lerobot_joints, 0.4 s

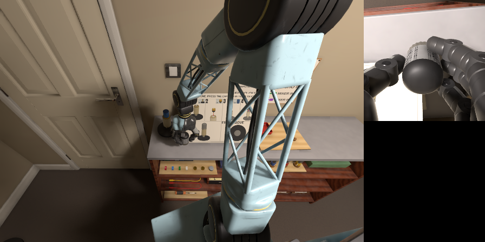R joints 18 14 17 134 -8 33 -56, 507 -15 948, 1 0 -100, 47 88 0, 46, tips 0 -37 176, 30 11 178, 0 32 178, -30 14 179. Torso joints 471. Camera 16 176 1623, 66 -24 -72, -34 -94 0
{"j1.pos": 17.7, "j2.pos": 13.8, "j3.pos": 17.5, "j4.pos": 133.6, "j5.pos": -8.0, "j6.pos": 32.9, "j7.pos": -56.1, "grip.pos": 30, "thumb_x.pos": 0.0, "thumb_y.pos": -37.4, "thumb_z.pos": 175.5, "index_x.pos": 30.3, "index_y.pos": 11.3, "index_z.pos": 177.9, "middle_x.pos": 0.0, "middle_y.pos": 32.3, "middle_z.pos": 177.8, "ring_x.pos": -30.3, "ring_y.pos": 14.4, "ring_z.pos": 178.5, "t1.pos": 470.6}

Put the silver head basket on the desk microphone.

{"j1.pos": 24.1, "j2.pos": 12.7, "j3.pos": 26.0, "j4.pos": 126.6, "j5.pos": -8.6, "j6.pos": 42.0, "j7.pos": -94.2, "grip.pos": 20, "thumb_x.pos": 0.0, "thumb_y.pos": -25.6, "thumb_z.pos": 173.5, "index_x.pos": 30.3, "index_y.pos": 5.7, "index_z.pos": 175.8, "middle_x.pos": 0.0, "middle_y.pos": 26.2, "middle_z.pos": 176.8, "ring_x.pos": -30.3, "ring_y.pos": 6.6, "ring_z.pos": 176.3, "t1.pos": 470.6}
